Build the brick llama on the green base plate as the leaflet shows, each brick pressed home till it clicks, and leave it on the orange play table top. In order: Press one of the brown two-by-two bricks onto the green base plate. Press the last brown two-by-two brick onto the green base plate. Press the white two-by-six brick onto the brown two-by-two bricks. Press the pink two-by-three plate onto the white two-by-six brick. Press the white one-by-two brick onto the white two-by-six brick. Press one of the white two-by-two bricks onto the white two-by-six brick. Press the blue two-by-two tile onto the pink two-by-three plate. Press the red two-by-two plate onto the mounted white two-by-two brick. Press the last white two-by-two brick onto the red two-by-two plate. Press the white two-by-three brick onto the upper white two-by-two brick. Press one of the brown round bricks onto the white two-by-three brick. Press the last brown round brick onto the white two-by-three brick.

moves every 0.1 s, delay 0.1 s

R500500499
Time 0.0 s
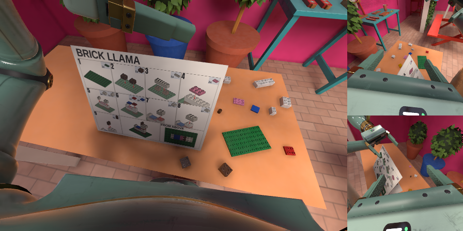C562 R549505290434538565554464576110e635534235 L501518307589538526517525405110e407552305

L500500499 B499498501
B497493504
B494486508
R501499499 B491479512
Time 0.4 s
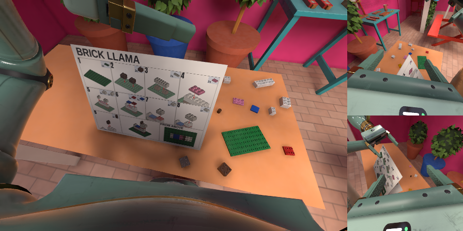C562 R550505290434538565554464576110e635534234 L501519307589538526517525405110e407552305

B488473515
B485468518
B483462521
B482458523
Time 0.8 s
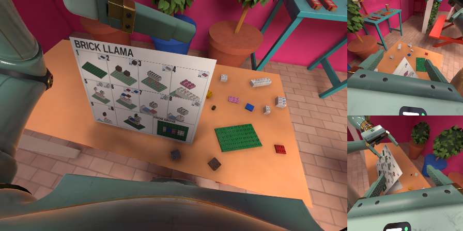C562 R549505290434538565554464576110e633534235 L501518307589538526517525405110e406552307

B480455526
B480454526
B480453526
B479452527
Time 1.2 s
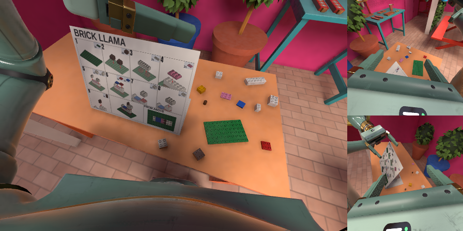C562 R549505290434538565554463576110e633534235 L501518307589538526517525405110e406552307

B480454526
B481456524
B483461521
B484465520
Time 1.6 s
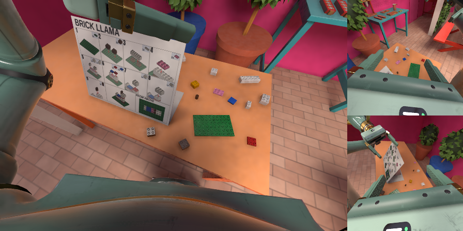C562 R549505290434537565554464576110e633534235 L501518307589538526517525405110e405552307

B487470517
B489476513
B492484509
B496491506
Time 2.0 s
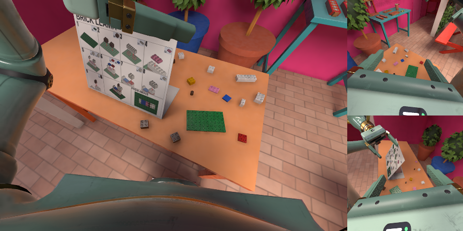C562 R549505290434537565554464576110e634534235 L501518307589538526517525405110e406552306

hold
hold
hold
hold
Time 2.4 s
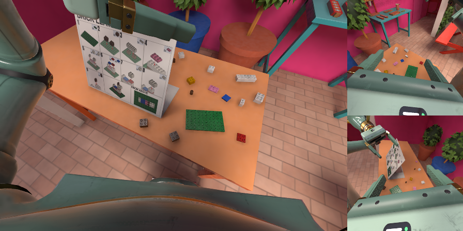C562 R549505290434538565554464576110e635534235 L501519307589538526517525405110e407552305

hold
hold
R498511505499497497460
R495524511497494495460
R492535517495492493463
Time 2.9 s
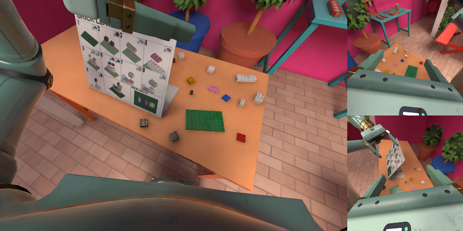C562 R549508291433540562550463578084e635535236 L501518307589538526517525405110e407552305

R489541520494491491500
R483544519494490490500
R478544516494490490500
R474543511494490490500
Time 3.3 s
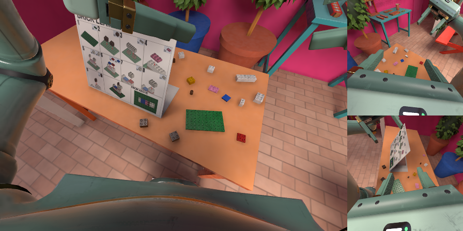C562 R543526299431554548534465587062e631541248 L501518307589538526517525405110e407552305

R472544507494490490500
R471543504495491490500
R470543500494491490500
R470542495494491491500
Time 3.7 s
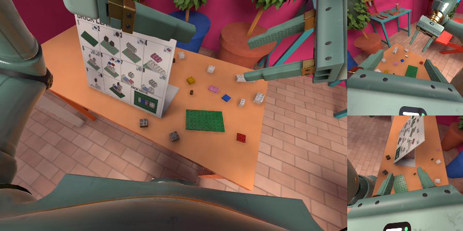C562 R531545302434567533515469594062e624546263 L501518307589538526517525405110e407552305

R471543492494490491500
R472543488494490490500
R474543484494490490500
R477543480495490490500
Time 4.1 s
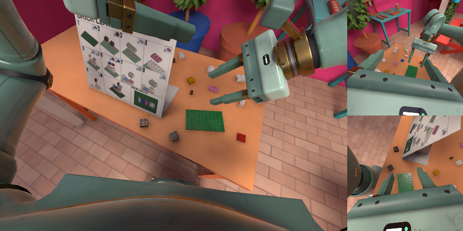C562 R520562299439577519499476597062e617549273 L501518307589538526517525405110e407552305

R479543478495490490500
R480543480494490490500
R481544485493490490500
R480545491494489490500
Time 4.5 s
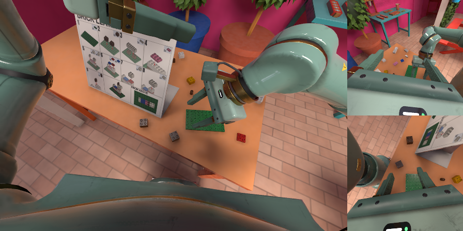C562 R509583290451587501479487597062e604556283 L501518307589538526517525405110e407552305

R480543496494489490500
R483535499495491492500
R488525499497494495500
R494513499499497497500
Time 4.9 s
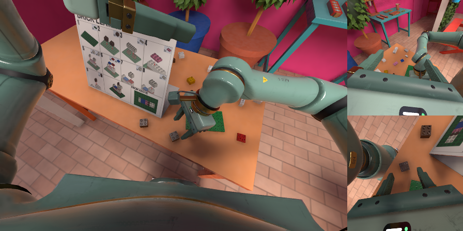C562 R502599288463592488465498594062e594559288 L501519307589538526517525405110e407552305

hold
hold
hold
hold
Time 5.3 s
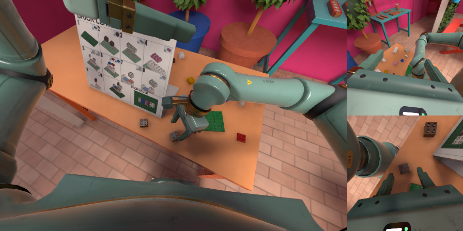C562 R501602288465593486463500593062e591560290 L501518307589538526517525405110e407552305

hold
hold
R500498499
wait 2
R499500500
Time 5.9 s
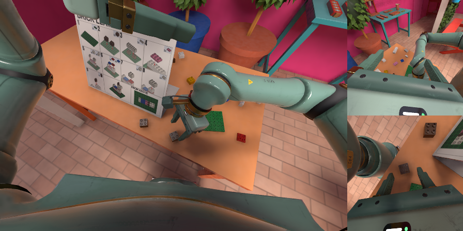C562 R501602288465593486463500593062e591560290 L501518307589538526517525405110e407552305

R499502499
R498510497500498500500
R495519494500495500500
R494523495
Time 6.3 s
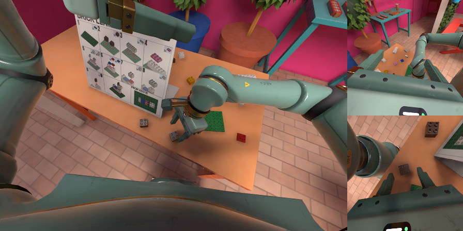C562 R500605287466593486461500592062e591561290 L501518307589538526517525405110e407552305

R494522496500498500500
R497514497
R498506498
hold
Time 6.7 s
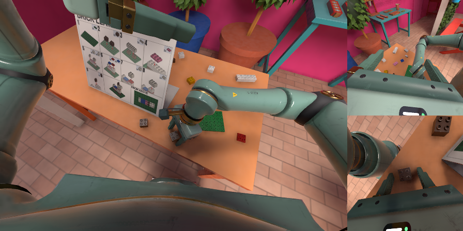C562 R498613285466593484458500591062e589565289 L501518307589538526517525405110e407552305

hold
R500499500500500500460
R500499500500500500460
R500499500500500500460
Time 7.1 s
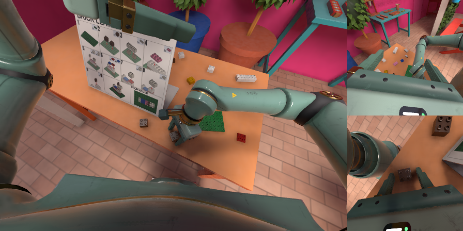C562 R498613285466593484458500591042e588566289 L501518307589538526517525405110e407552305

R500500500500500500469
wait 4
R500500499
hold
hold
R502488499500501500500
R506476501500502500500
